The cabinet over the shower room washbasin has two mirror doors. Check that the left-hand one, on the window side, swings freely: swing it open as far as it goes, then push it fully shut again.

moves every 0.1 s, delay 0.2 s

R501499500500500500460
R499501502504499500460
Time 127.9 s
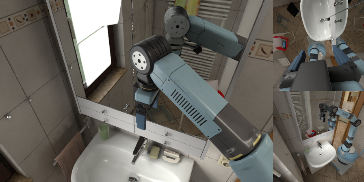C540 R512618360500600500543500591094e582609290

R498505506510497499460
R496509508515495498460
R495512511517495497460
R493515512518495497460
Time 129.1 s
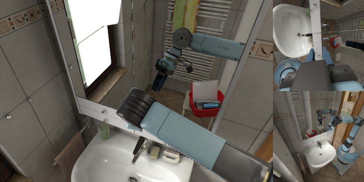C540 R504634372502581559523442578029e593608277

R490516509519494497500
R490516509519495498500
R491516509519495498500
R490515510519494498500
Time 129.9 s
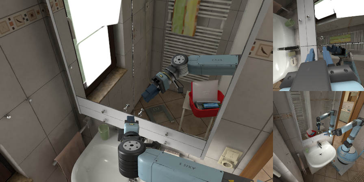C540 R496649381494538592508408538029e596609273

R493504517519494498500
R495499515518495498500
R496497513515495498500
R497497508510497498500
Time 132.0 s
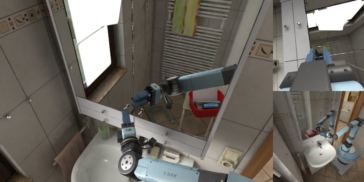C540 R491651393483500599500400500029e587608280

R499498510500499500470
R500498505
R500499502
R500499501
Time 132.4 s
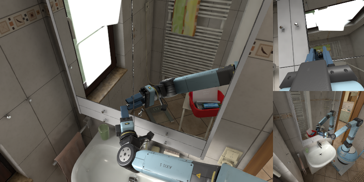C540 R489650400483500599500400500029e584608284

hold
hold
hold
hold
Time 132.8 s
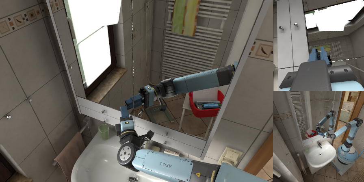C540 R489650400483500598500400500015e584608284

R498499496
R495499491
R490499482
R484499475
R477499469
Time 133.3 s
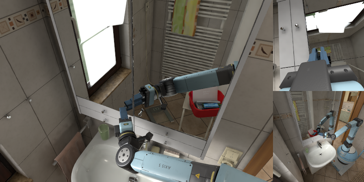C540 R488650398483500599500400500015e584608284

R473499467
R469499468
R467499470
R465499472500499500500
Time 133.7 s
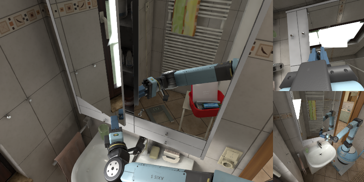C540 R478650385484500599500400500016e582609284

R463499474
R461499477
R459499479
R457499483
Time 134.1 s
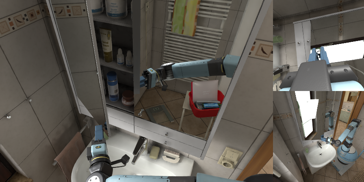C540 R464650373484500599500400500016e575609288

R458499486
R461499490
R466499493
R476499497
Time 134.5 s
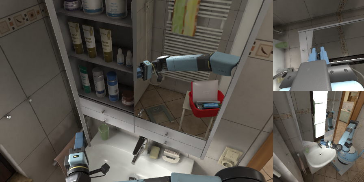C540 R447650365483500599500400500016e562612294

R484499499500499500514
R493499501
hold
hold
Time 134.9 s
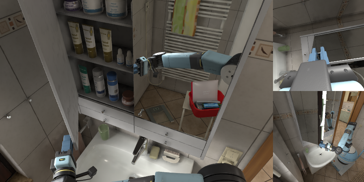C540 R438650363483500599500400500020e553615297

R501498497
R502498484
R504498470
R510498466
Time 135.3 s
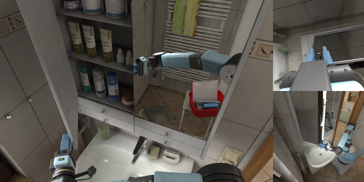C540 R438650364483500598500400500030e553615297

R518499474
R527499486
R532498499
R528498513
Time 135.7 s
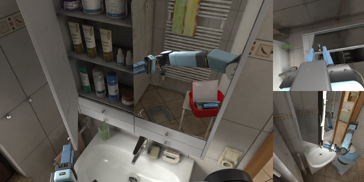C540 R443650351482500598500400500030e557613293

R518499521
R501500524
R487498520
R475499510e477507516
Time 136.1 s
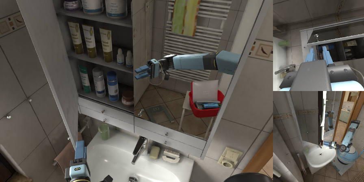C540 R453650357483500598500400500030e566611289

R469499500
R460499496
R454499496
R451499499
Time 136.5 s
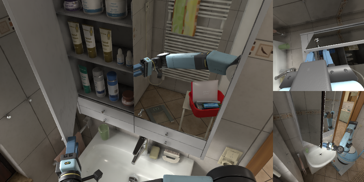C540 R441650360483500599500400500030e558613295

R451499502501499500500
R451498506
R453498509500499500500
R457499512
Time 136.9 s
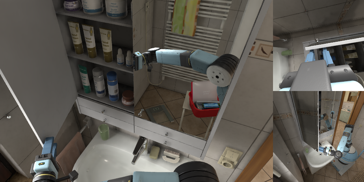C540 R421651360483500598500400500030e540620301

R463499513e468522513
R470498512
R477498511501499500500
R484497507
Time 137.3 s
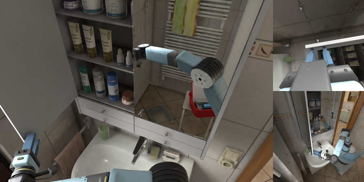C540 R403651365482501598500400501030e524630306

R490498506
R495498502
hold
R498499501500499500500
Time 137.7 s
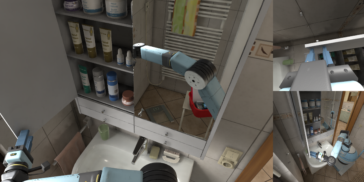C540 R397650368482500598500400500029e518635308

hold
hold
R498499489
R496499477
R487498471
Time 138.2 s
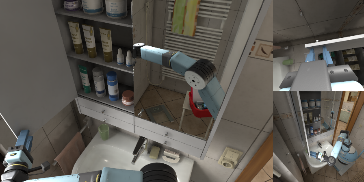C540 R397650368482500598500400500029e518635308

R476498478
R467500492
R470499508e471527505
R481498520
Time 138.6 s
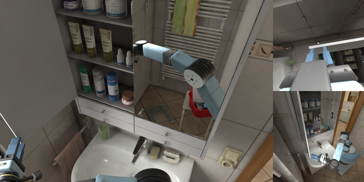C540 R391650359481500598500400500030e512638305

R494498525
R508497518
R519498507
R529496493
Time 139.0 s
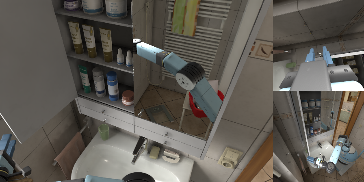C540 R382651365482500598500400500030e504646307

R536497488
R544498487
R549498486e542469494
R552498488e544470494
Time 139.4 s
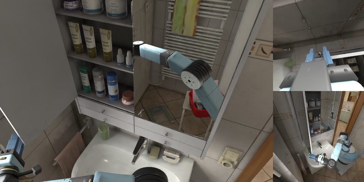C540 R392650364481500598500400500030e514638307

R552498490
R553498493499501500500
R554499496
R554499500
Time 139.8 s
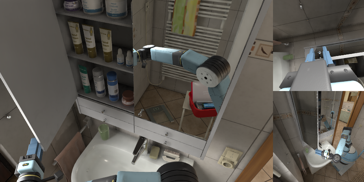C540 R413650359481499598500400499030e532625303

R553498504
R551498508
R549498511500501500500
R547499514
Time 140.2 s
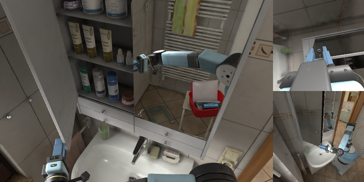C540 R435650359481500598500400500030e552615297

R546499517
R545498521
R544498523
R541499526
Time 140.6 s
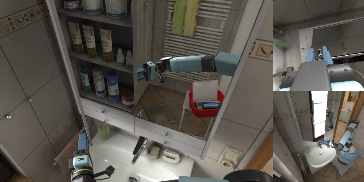C540 R455651365482500598500400500030e568611290

R540499529
R537498532500501500500
R535498534
R531499534
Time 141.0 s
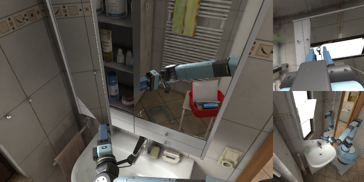C540 R472651376482500598500400500030e580609284

R527499534
R521499530
R516499525
R512499519
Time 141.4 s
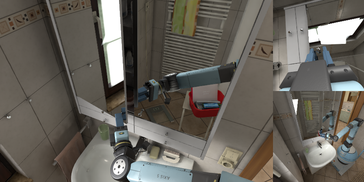C540 R486650390483500598500400500030e585608282

R509499514
R506499510
R504498507
hold
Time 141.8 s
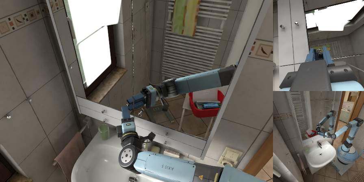C540 R491651398483500598500400500030e586608283

hold
R501498494500500500540
R502498484500500500540
R502498469500500500540
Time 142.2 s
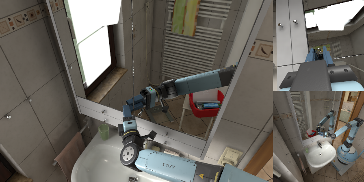C540 R492650400483500599500400500030e586608283

R502499460500500500540
R501498454500500500540
R502499455500500500535
R502499460
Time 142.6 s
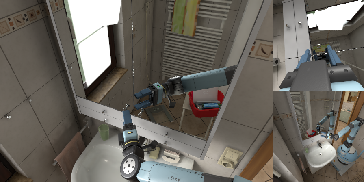C540 R492650387482500598500400500064e590608278

R502499469e509501487
R501499482
hold
hold
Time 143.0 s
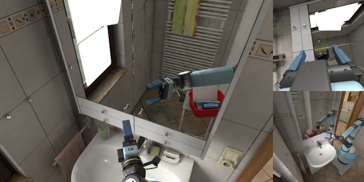C540 R493650371482500598500400500094e597609271

hold
hold
hold
hold
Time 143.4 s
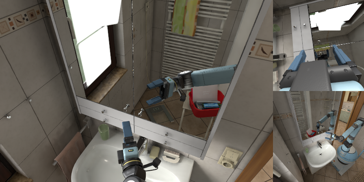C540 R493650371483500598500400500094e597609270

hold
hold
hold
hold
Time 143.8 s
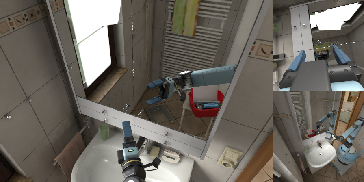C540 R493650371483500598500400500094e597609270

done
